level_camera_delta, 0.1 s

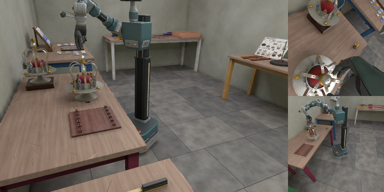R -403 217 1265, 21 92 -32, -50 38 78, 45, tips 15 17 124, 24 77 125, 6 77 126, -10 40 66, -21 39 59. Base. Camera 1308, 1 40 92, 100 -3 0

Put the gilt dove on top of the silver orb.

R500500500500500500501t500499500i499502500m500499499r500500500l500500500 B500500500
